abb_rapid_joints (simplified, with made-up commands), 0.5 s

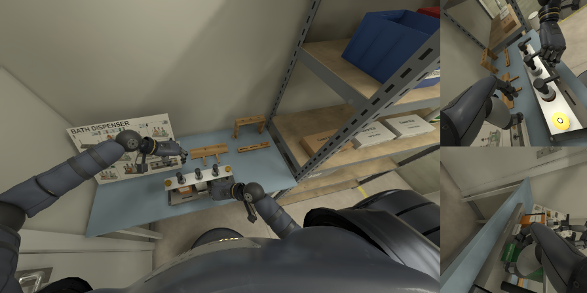R joints -22 15 -22 118 32 -51 -87, 348 -62 50, 58 1 -81, -2 100 -1, 27, tips 14 18 124, 14 74 126, 6 45 63, -10 43 56, -22 42 51. L joints 54 44 -74 102 83 -52 -33, 471 95 158, 0 0 -100, -18 98 0, 34, tips 15 -22 125, 23 -71 126, 6 -71 125, -10 -40 66, -22 -39 60. Torso joints 889. Base. Camera 120 -17 729, 56 -13 -82, -23 -97 0
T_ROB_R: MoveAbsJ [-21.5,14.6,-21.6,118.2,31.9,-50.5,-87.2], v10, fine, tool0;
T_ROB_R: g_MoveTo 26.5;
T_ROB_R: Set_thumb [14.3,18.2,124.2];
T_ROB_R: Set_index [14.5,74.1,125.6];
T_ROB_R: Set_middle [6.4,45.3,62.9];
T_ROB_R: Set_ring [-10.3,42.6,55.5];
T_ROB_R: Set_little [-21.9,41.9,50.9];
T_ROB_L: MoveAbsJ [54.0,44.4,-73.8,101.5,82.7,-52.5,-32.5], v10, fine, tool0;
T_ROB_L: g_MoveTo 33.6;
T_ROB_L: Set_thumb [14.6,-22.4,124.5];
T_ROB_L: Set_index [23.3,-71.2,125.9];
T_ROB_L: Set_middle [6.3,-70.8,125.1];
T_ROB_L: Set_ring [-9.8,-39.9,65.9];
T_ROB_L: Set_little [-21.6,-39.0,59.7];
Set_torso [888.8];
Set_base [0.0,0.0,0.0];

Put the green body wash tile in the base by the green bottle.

T_ROB_R: MoveAbsJ [-21.5,14.7,-21.7,117.7,32.1,-50.0,-87.4], v10, fine, tool0;
T_ROB_R: g_MoveTo 11.5;
T_ROB_R: Set_thumb [14.5,24.2,123.2];
T_ROB_R: Set_index [15.4,68.1,124.6];
T_ROB_R: Set_middle [6.4,45.4,62.9];
T_ROB_R: Set_ring [-10.4,42.9,55.2];
T_ROB_R: Set_little [-21.1,41.1,51.7];
T_ROB_L: g_MoveTo 33.7;
T_ROB_L: Set_thumb [14.5,-22.5,124.5];
T_ROB_L: Set_index [23.5,-72.0,125.9];
T_ROB_L: Set_middle [6.3,-70.3,125.9];
T_ROB_L: Set_ring [-9.8,-40.0,65.0];
T_ROB_L: Set_little [-21.4,-39.1,59.8];
